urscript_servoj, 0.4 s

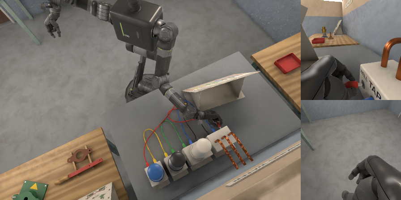R joints 128 108 -85 134 -96 105 -74, 277 -441 1209, 42 39 -82, 31 -91 -27, 16, tips 15 25 124, 15 69 126, 7 44 74, -10 40 66, -22 39 60. L joints 29 1 64 82 -84 -53 108, 279 712 891, 17 69 -70, 78 -53 -33, 2, tips 11 -36 124, 17 -61 126, 6 -45 62, -10 -43 56, -22 -41 51. Torso joints 371. Base. Camera 762 541 2089, -34 -24 -91, -45 89 -6
servoj([2.2362, 1.8802, -1.4797, 2.3473, -1.6826, 1.8329, -1.2851]) # right
rq_move(212) # right
set_thumb([0.015, 0.025, 0.124]) # right
set_index([0.015, 0.069, 0.126]) # right
set_middle([0.007, 0.044, 0.074]) # right
set_ring([-0.010, 0.040, 0.066]) # right
set_little([-0.022, 0.039, 0.060]) # right
servoj([0.5122, 0.0165, 1.1219, 1.4299, -1.4689, -0.9289, 1.8775]) # left
rq_move(250) # left
set_thumb([0.011, -0.036, 0.124]) # left
set_index([0.017, -0.061, 0.126]) # left
set_middle([0.006, -0.045, 0.062]) # left
set_ring([-0.010, -0.043, 0.056]) # left
set_little([-0.022, -0.041, 0.051]) # left
set_torso([0.371])
set_base([0.000, 0.000, 0.0000])

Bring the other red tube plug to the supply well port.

rq_move(211) # right
set_thumb([0.015, 0.025, 0.125]) # right
set_middle([0.007, 0.044, 0.075]) # right
set_little([-0.021, 0.039, 0.060]) # right
servoj([0.5192, 0.0353, 1.1182, 1.3967, -1.4762, -0.9304, 1.8945]) # left
rq_move(255) # left
set_thumb([0.017, -0.058, 0.116]) # left
set_index([0.019, -0.039, 0.118]) # left
set_middle([0.006, -0.046, 0.061]) # left
set_little([-0.021, -0.042, 0.051]) # left
set_base([0.000, 0.000, 0.0005])
